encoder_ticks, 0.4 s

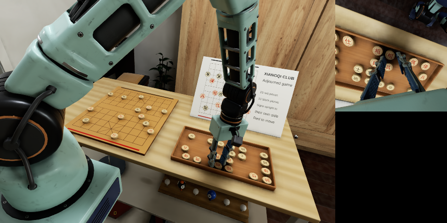R joints 50 44 11 108 -15 29 -63, 383 -311 805, 0 0 -100, -55 83 0, 34. Torso joints 364. Base. Camera -115 -260 1306, 80 23 -55, 32 -95 6
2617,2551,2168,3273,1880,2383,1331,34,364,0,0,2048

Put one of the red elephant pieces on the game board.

2614,2557,2166,3272,1879,2377,1333,0,364,0,0,2048
